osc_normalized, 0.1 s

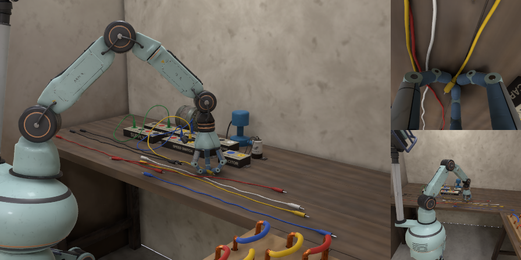R 374 -365 -1, -3 -10 -99, 96 -27 0, 14, tips 0 -18 132, 9 5 132, -15 9 133. Base. Camera -760 -1315 560, 72 64 -26, 66 -75 -1

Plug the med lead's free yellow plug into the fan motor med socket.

[0.000, 0.000, 0.000, 0.000, 0.000, 0.000, 0.92, 0.000, 0.024, -0.018, -0.025, -0.015, -0.024, 0.031, -0.012, -0.025, 0.000, 0.000, 0.000]
